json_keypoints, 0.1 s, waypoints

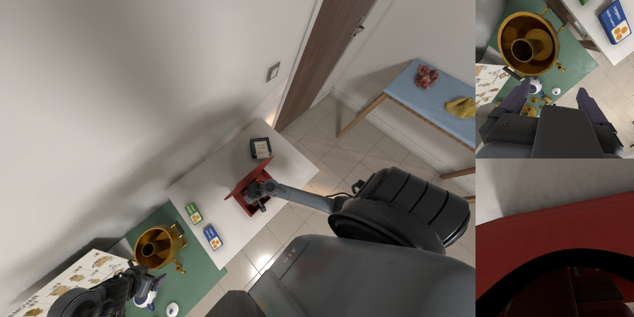R 247 -191 20, 0 0 -100, -4 -100 0, 56. L 300 340 211, 0 0 -100, -86 -50 0, 94. Base. Head -43 68. Camera 202 -39 964, 27 -26 -93, -68 -73 0
{"right": {"points": [246.3, -191.2, 139.5, 248.0, -153.5, 19.5, 245.3, -229.0, 19.5]}, "left": {"points": [300.1, 339.8, 330.9, 250.4, 311.4, 211.0, 349.0, 368.6, 210.8]}, "base": [0.0, 0.0, 0.000], "head": [-0.752, 1.186]}

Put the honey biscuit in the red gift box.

{"right": {"points": [246.3, -191.2, 138.8, 248.2, -148.3, 18.8, 245.3, -233.9, 18.8]}, "left": {"points": [299.0, 340.5, 331.0, 250.8, 311.5, 210.7, 349.6, 368.4, 211.4]}, "base": [0.1, 0.0, 0.000], "head": [-0.747, 1.185]}
